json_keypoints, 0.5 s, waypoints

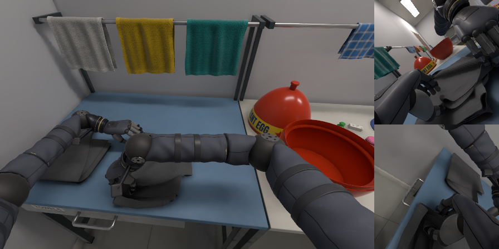R 393 201 813, -2 -10 -100, 21 97 -10, 28, tips 15 25 124, 21 68 125, 4 68 125, -12 69 121, -28 71 110. L 575 210 821, -4 -54 -84, 6 84 -54, 28, tips 15 -25 124, 21 -68 125, 4 -68 125, -13 -69 121, -28 -71 109. Base. Head 0 42. Camera 134 0 1327, 74 0 -67, 0 -100 0
{"right": {"points": [395.9, 212.9, 932.5, 388.4, 178.2, 815.4, 398.3, 224.5, 810.7], "thumb": [14.7, 25.4, 124.2], "index": [20.8, 67.9, 124.9], "middle": [4.0, 68.1, 125.0], "ring": [-12.2, 68.8, 121.3], "little": [-27.8, 70.6, 109.6]}, "left": {"points": [580.1, 274.8, 921.5, 576.6, 229.8, 807.8, 574.0, 189.7, 833.8], "thumb": [15.2, -25.2, 124.1], "index": [20.7, -68.1, 124.9], "middle": [4.2, -68.2, 125.2], "ring": [-12.6, -68.7, 121.4], "little": [-27.6, -70.8, 109.2]}, "base": [0.0, 0.0, 0.000], "head": [0.000, 0.734]}

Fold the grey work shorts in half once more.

{"right": {"points": [396.7, 241.3, 930.5, 393.2, 226.6, 808.5, 404.2, 278.2, 813.5], "thumb": [14.7, 23.0, 124.2], "index": [20.8, 71.4, 124.9], "middle": [4.0, 71.5, 125.0], "ring": [-12.3, 72.0, 121.3], "little": [-27.8, 74.0, 109.6]}, "left": {"points": [582.7, 301.9, 928.6, 580.3, 267.2, 810.7, 577.2, 221.2, 836.1], "thumb": [15.1, -22.5, 124.1], "index": [20.7, -70.5, 124.9], "middle": [4.1, -71.5, 125.2], "ring": [-12.6, -72.1, 121.4], "little": [-27.6, -73.9, 109.2]}, "base": [-0.1, 0.0, 0.000]}
